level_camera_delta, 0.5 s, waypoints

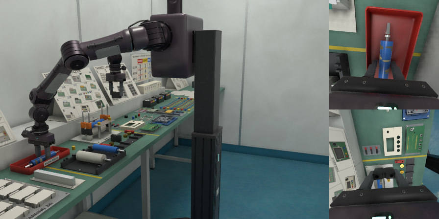R -291 295 1721, 0 100 0, 93 0 -38, 57. L -545 506 1219, 0 100 0, -92 0 38, 40. Base. Camera 525, 0 22 97, 100 1 0

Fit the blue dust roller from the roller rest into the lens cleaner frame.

R500500500500500500490 L501469500500499500503 B500500500
